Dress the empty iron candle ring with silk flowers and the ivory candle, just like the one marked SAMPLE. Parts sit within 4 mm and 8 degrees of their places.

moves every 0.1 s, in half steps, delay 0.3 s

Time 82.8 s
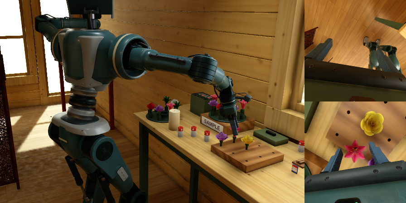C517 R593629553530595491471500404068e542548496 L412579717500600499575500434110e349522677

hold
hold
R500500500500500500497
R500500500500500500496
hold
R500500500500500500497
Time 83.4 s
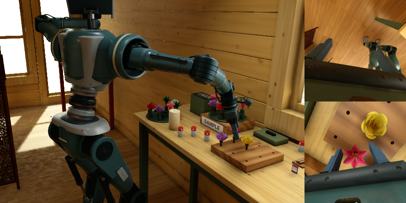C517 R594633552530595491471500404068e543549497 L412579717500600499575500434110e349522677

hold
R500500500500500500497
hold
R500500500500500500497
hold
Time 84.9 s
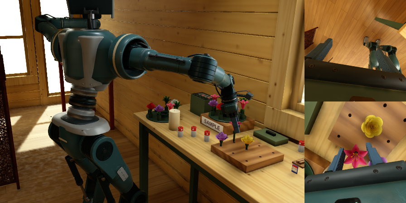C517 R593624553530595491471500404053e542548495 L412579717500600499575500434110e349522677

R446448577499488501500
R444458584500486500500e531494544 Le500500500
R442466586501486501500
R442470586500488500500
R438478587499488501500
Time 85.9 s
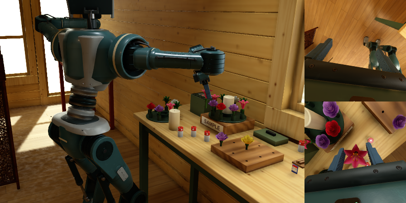C517 R566599593531595497492500400053e554546516 L412579717500600500575500434110e349522677

R438504590501486501500
R438508590501486501500
R439510588500486500500
R439514588500486500500
R441520587501486499500
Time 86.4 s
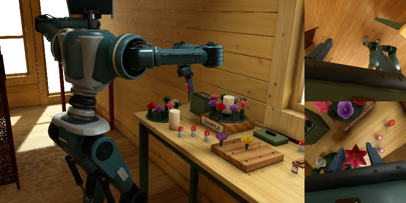C517 R548599617531595502506500400053e559544543 L412579717500600500575500434110e349522677

R441522587501486499500
R441526587500486500500e466508591
R441530587501486501500e461512585
R441532584501486501500e454518584
R442536583501486499500e448516580
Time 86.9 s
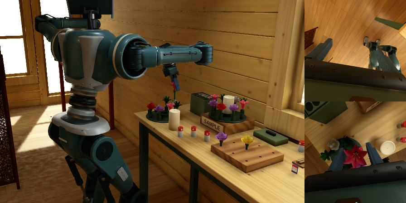C517 R533603639531595505517500401053e554546571 L412579717500600500575500434110e349522677

R444540582501486499500e444524573
R448540578503488500500e444524566
R456538565501490501500e446524556
R469536549500492500500e458522537
R481530530
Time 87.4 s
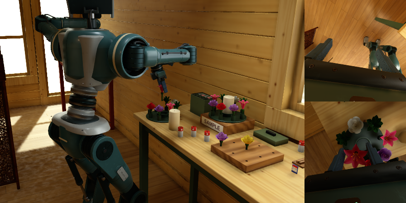C517 R515614664530595509531499405053e541551594 L412579717500600500575500434110e349522677

R491524514
hold
hold
hold
R500510500
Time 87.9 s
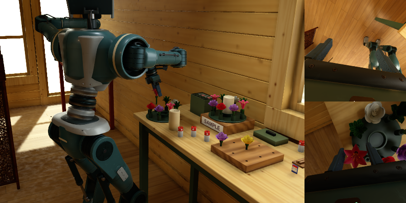C517 R509622674529595510535499406053e530556603 L412579717500600499575500434110e349522677

R499518499500498500500
R499522499
R500520500
R500524500
R500528500
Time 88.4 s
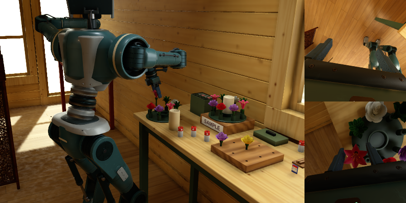C517 R508624673529595511536500407053e530557603 L412579717500600499575500434110e349522677

R501528499
R501526499
R500516500
hold
hold
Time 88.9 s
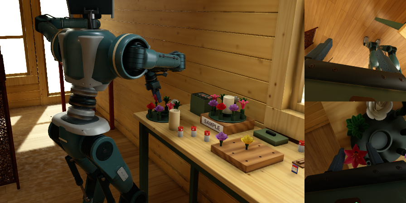C517 R509631673529595511536500407053e529561603 L412579717500600499575500434110e349522677

R500500500500500500514
hold
hold
hold
R500496500
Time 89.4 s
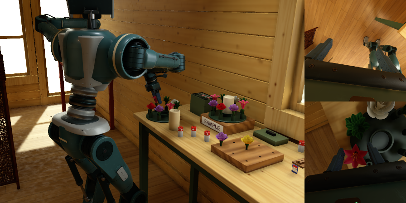C517 R508632673529595511535500407062e529562603 L412579717500600499575500434110e349522677

R500478500
R501458499
R503438495
R508426485
R521426466
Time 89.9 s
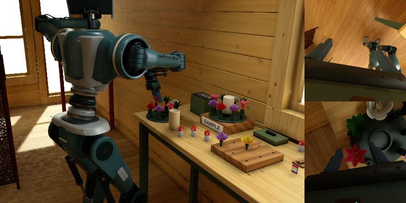C517 R508629673529595511536500407067e529561603 L412579717500600499575500434110e349522677

R535432445
R544442429
R547452421
R548464415
R549474411
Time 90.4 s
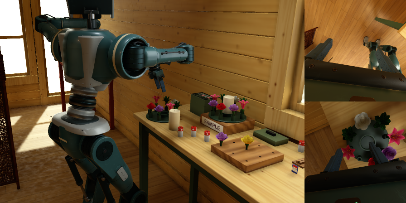C517 R513612666529595511536500407067e538551597 L412579717500600499575500434110e349522677

R551484410
R552490408
R548496407
R547502405
R547508408
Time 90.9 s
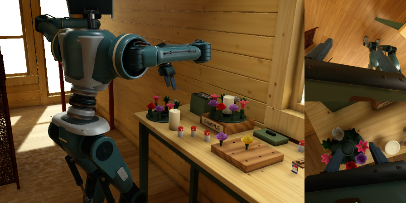C517 R528602641529595511536500407067e553545574 L412579717500600499575500434110e349522677

R547512408
R544516405
R543518406
R541520408
R541520408
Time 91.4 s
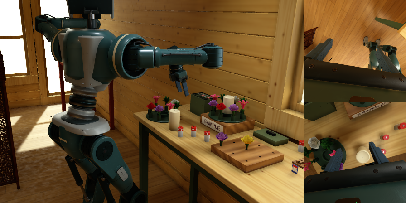C517 R541604615529595511536500407067e559545545 L412579717500600499575500434110e349522677

R540522406
R538522405
R538522405
R538524405
R537524406
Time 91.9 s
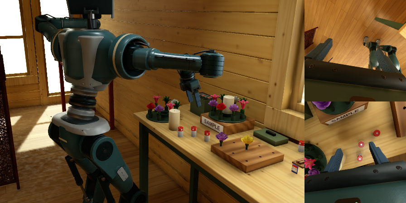C517 R553610589529595511536500407067e552548513 L412579717500600499575500434110e349522677

R536524404
R533524404e426492429
R533524407e430496442
R529524413e436494455
R524520425e447492464
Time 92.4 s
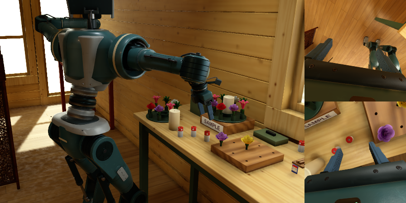C517 R563616563529595511536500407067e534546487 L412579717500600499575500434110e349522677

R519516443
R512512462
R506506479
hold
hold
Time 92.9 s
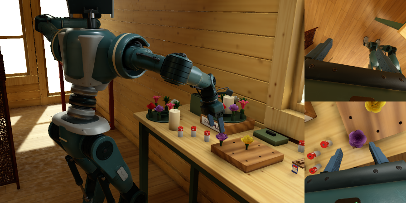C517 R570622543529595511536500407067e518545476 L412579717500600500575500434110e349522677

hold
hold
hold
R500502503
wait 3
R512516505501500501497
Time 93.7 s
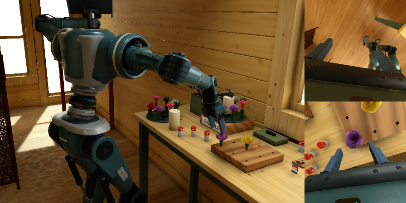C517 R570622542529595511536500407067e517544475 L412579717500600499575500434110e349522677

R525532510501500501496
R530540513500500500500
R529540512
R519538507
R511532504
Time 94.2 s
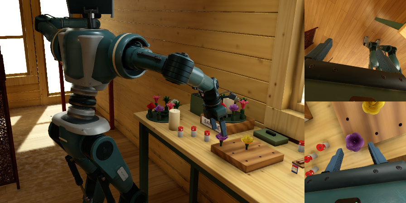C517 R572625543529595511536500407063e521545477 L412579717500600499575500434110e349522677

R505518503
R500506500
hold
hold
R500500500500500500497
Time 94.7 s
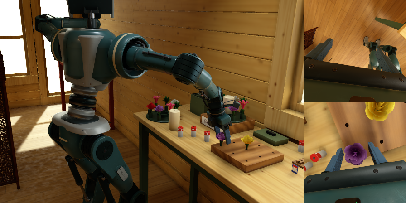C517 R578635545529595511536500407063e528546482 L412579717500600499575500434110e349522677

R500500500500500500496
R500500500500500500497
hold
R500500500500500500497
hold
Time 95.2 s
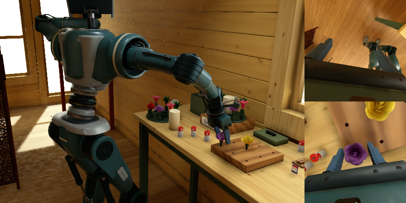C517 R578635545529595511536500407059e528546482 L412579717500600499575500434110e349522677

R500500500500500500497
hold
R500500500500500500497
hold
R500496500
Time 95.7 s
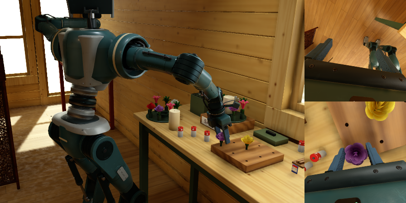C517 R578635545529595511536500407052e528546482 L412579717500600499575500434110e349522677

R500478500
R500456503e481504485
R497434505
R492420515500498500500
R479420537500494500500
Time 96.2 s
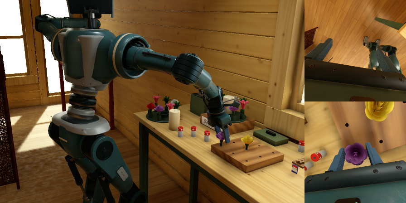C517 R578633545529595511536500407052e527545481 L412579717500600499575500434110e349522677

R467430559500492500500
R457444575500490500500
R452458585500488500500
R448472589500486500500
R446480590500486500500
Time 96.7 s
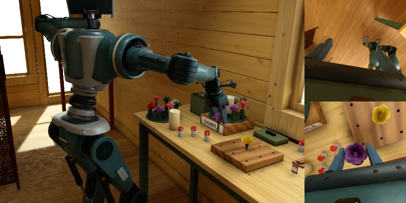C517 R573613553529595512539500408052e524546479 L412579717500600500575500434110e349522677

R445486592501486501500
R442490591501486501500
R442494591499484501500
R443496590500484500500e562500597
R442498591500486500500e557494604
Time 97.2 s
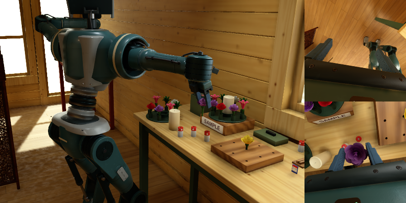C517 R559605577527595516550500413052e540546492 L412579717500600500575500434110e349522677

R442498589500486500500
R439498588501486501500
R439498588501486501500
R439498588500486500500
R439498588500486500500
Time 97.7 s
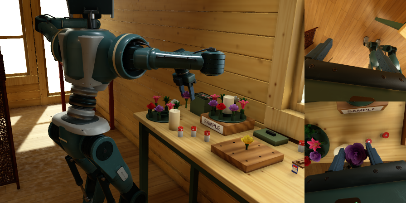C517 R543604601525595519562499421052e555547520 L412579717500600499575500434110e349522677

R438498590500484500500e497496615
R436498588500484500500e487494613
R438500587503486500500e478498605
R437506585501486501500
R437512585500486500500
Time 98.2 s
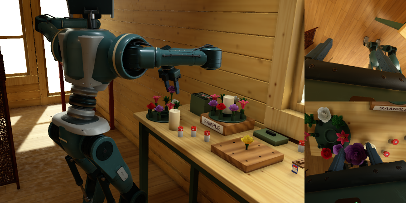C517 R525603625522595522572499430052e559547553 L412579717500600500575500434110e349522677

R438518584500486500500
R440530580503486500500
R444544573503486500500
R457560557500490500500
R471568539500492500500
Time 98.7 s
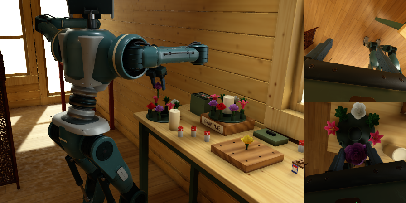C517 R508606649519595524580499440052e550548581 L412579717500600500575500434110e349522677

R487560519
R497546505
R500526500
hold
hold
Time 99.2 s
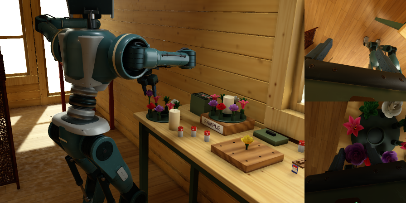C517 R497621662516595526585500447052e540557594 L412579717500600499575500434110e349522677

hold
hold
R504508502
R505518503499500499500
R503522503
R499520501
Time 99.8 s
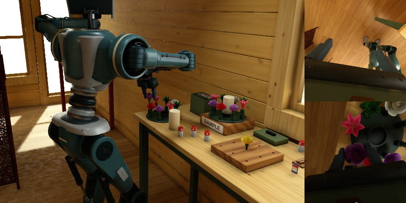C517 R497624663516595526585500447052e540558594 L412579717500600499575500434110e349522677

R500522500
R501526499
R500528500
R500528500
R500516500
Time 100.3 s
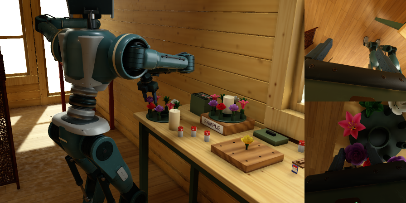C517 R498630663517595526585499447052e539561594 L412579717500600499575500434110e349522677

hold
hold
hold
hold
R500502500500500500513
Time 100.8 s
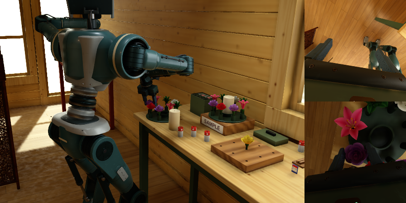C517 R498634663517595526585499447052e538564594 L412579717500600499575500434110e349522677

hold
hold
hold
R500486500
R500464500
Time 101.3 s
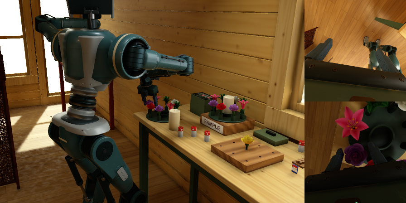C517 R498635663517595526585499447065e538564594 L412579717500600499575500434110e349522677

R503440497500502500500
R505422490500506500500
R510418478500516500500
R518424460500528500500
R523438448500534500500
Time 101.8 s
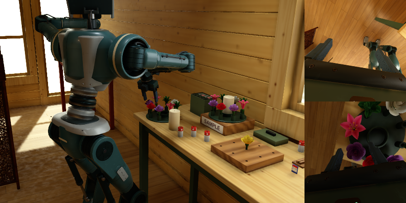C517 R498625662517595526584499446065e539560594 L412579717500600499575500434110e349522677

R526454442500536500500
R528468444500538500500
R526474445500538500500
R525478443500538500500
R525484443499538501500
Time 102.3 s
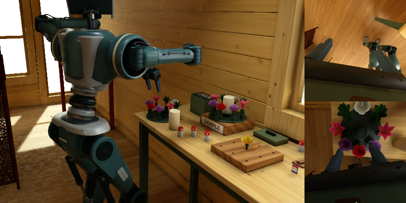C517 R504608650524595520566500425065e545550588 L412579717500600499575500434110e349522677

R523490442499538501500
R525494441499536499500
R525498443499536499500
R525502443500538500500
R525512441500538500500e517490459
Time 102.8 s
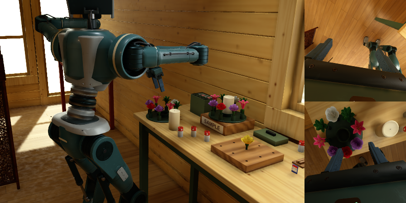C517 R511603634529595511535500406065e551548578 L412579717500600499575500434110e349522677

R523520442500538500500e514488461
R523532445500536500500
R522548449499532501500
R517554459499526501500
R510548475500516500500
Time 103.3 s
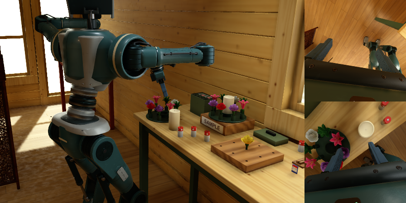C517 R518606618531595501500501400065e555547568 L412579717500600499575500434110e349522677

R505532490
hold
R500502500500500500500
hold
hold
